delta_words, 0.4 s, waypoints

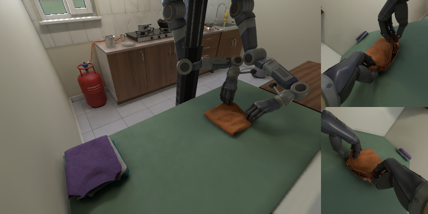R 394 507 694, -2 97 -25, -47 -23 -85, 1, tips 17 44 121, 21 60 125, 4 61 124, -12 57 121, -27 58 109. L 471 534 590, -32 95 0, 93 31 17, 3, tips 17 -45 120, 21 -61 124, 4 -64 124, -13 -63 122, -27 -66 110. Base. Camera 1354, -1 61 79, 100 2 0

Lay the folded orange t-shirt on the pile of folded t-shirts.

R right 0 close 1t500505498i500492497m500499500r500500500l500500500 L left 1 down 1 tipleft 1 close 3t500497500i499505499m500503500r500504500l500505499 B500500500
